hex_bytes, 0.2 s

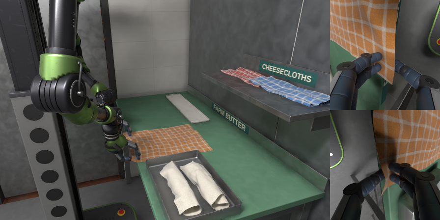R -145 587 847, 58 79 19, 75 -62 25, 2, tips 0 -5 146, 12 15 147, -12 15 148. L -212 586 1062, 59 79 19, -75 62 -24, 17, tips 0 20 145, 12 -13 147, -12 -13 147. Base. Camera 1393, 0 39 92, 100 1 0

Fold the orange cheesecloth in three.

800800800800800800FFB8008197EB8007D97F48007D07F4800800800800800800E918007F08068008008008007DF7F9800800800
